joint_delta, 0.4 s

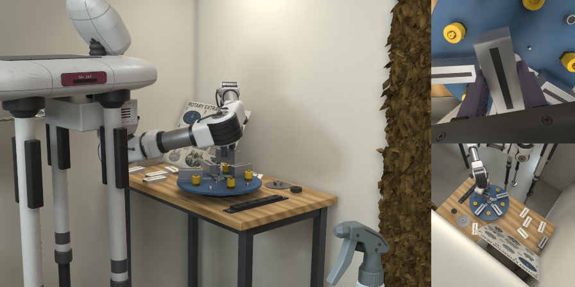R joints 69 103 -73 113 -71 100 -47, 659 -78 152, 0 1 -100, -100 -7 0, 33. Torso joints 589. Base. Camera -824 -1472 595, 70 69 -20, 70 -71 1

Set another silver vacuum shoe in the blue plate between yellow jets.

R559474440474448464317467 B500500500
